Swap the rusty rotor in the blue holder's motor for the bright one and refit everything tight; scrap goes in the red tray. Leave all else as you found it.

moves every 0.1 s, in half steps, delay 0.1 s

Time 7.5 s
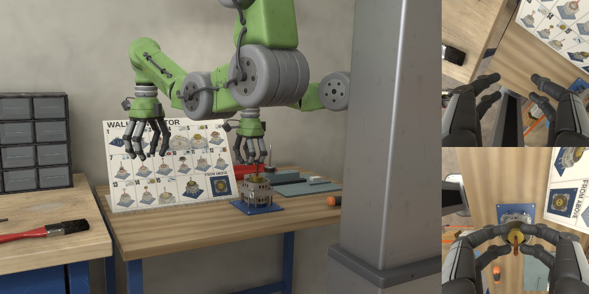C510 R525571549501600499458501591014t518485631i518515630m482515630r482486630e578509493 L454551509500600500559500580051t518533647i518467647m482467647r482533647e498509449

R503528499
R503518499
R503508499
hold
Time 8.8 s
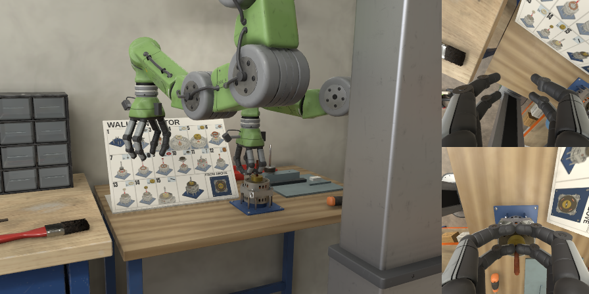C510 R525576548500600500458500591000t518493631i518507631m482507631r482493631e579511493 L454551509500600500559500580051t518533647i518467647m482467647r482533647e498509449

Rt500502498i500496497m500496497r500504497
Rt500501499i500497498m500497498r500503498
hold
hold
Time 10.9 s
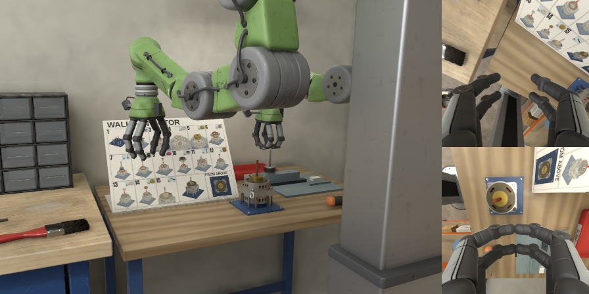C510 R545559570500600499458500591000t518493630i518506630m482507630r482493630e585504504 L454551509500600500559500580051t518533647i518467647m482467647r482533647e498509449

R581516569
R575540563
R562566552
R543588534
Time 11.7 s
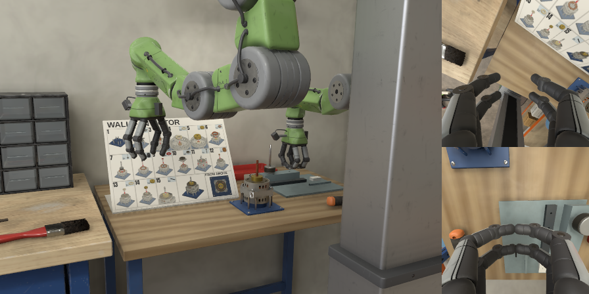C510 R567586589500600499458501591000t518493630i518506630m482507630r482493630e590511517 L454551509500600500559500580051t518533647i518467647m482467647r482533647e498509449

R498536495
R498516495
hold
hold
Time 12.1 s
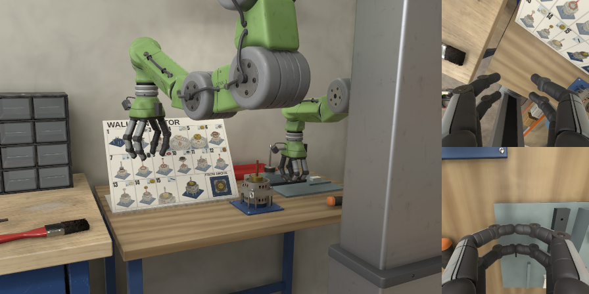C510 R567593588500600500458500591000t518493630i518506630m482507630r482493630e590513517 L454551509500600500559500580051t518533647i518467647m482467647r482533647e498509449

R501498498
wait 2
R501498498500502500500
R498498499
hold
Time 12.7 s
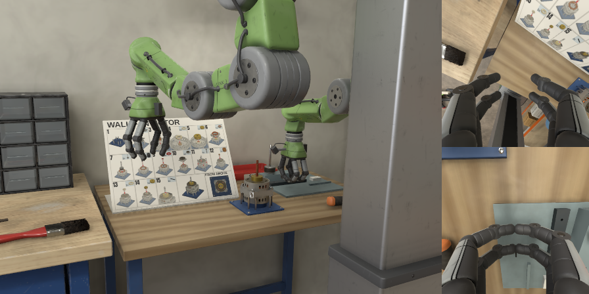C510 R567593589500600500459500591000t518493630i518506630m482507630r482493630e590512517 L454551509500600500559500580051t518533647i518467647m482467647r482533647e498509449

hold
hold
R501508498
R501520498
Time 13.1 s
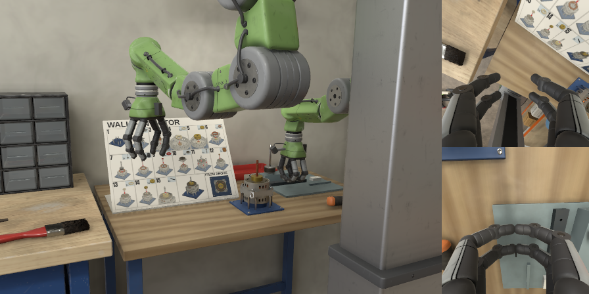C510 R566594589500600500459500591000t518493630i518506630m482507630r482493630e589512517 L454551509500600500559500580051t518533647i518467647m482467647r482533647e498509449

R503532499
R503538499
R500530500
R501518498
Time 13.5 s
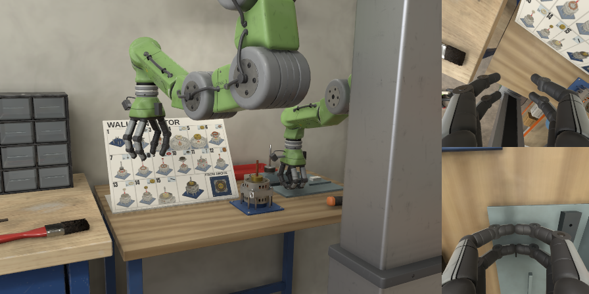C510 R566601589500600500459501591000t518493630i518506630m482507630r482493630e589513520 L454551509500600500559500580051t518533647i518467647m482467647r482533647e498509449

hold
R501500496
Rt500504498i500495497m500494497r500506497
Rt500506497i500492495m500491495r500509495
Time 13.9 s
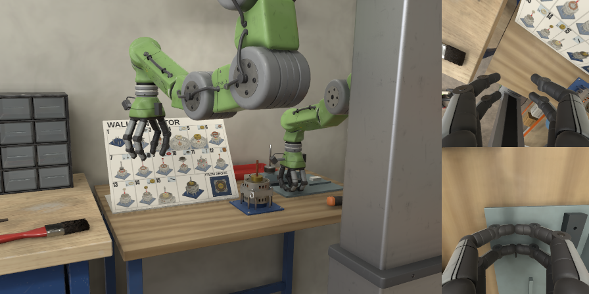C510 R566602589500600500459500591000t518493630i518506630m482507630r482493630e589513520 L454551509500600500559500580051t518533647i518467647m482467647r482533647e498509449

hold
Rt500501498i500496497m500495497r500505497
Rt500495500i500503500m500502499r500497499
Rt500491500i500509500m500508500r500492500
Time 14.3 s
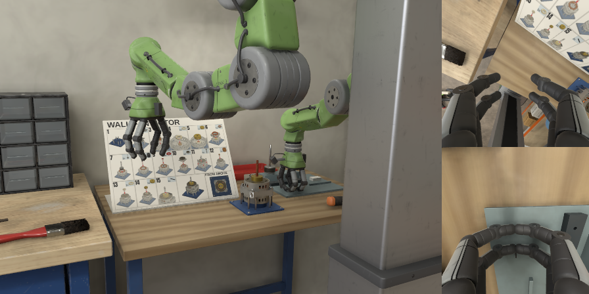C510 R566602589500600500459500591000t518492630i518506629m482507630r482493630e589513520 L454551509500600500559500580051t518533647i518467647m482467647r482533647e498509449

Rt500493501i500509501m500509501r500491501
Rt500495501m500507501
Rr500497501
hold
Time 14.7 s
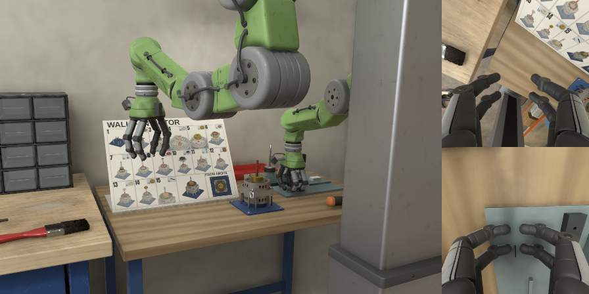C510 R566602589500600500459500591014t518485630i518515630m482515630r482485630e589513520 L454551509500600500559500580051t518533647i518467647m482467647r482533647e498509449

hold
R501496498
R501494498
hold
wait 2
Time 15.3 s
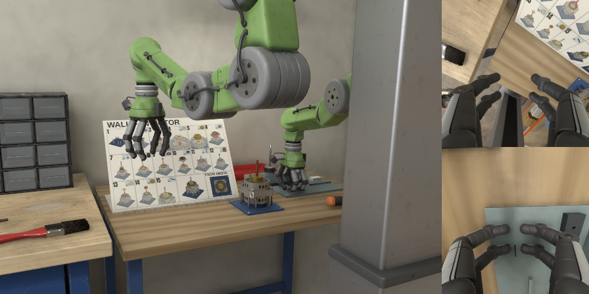C510 R566602589500600500459500591014t518485631i518515630m482515630r482485631e589513519 L454551509500600500559500580051t518533647i518467647m482467647r482533647e498509449

R501484496
R501468496
R501446498
R501434498
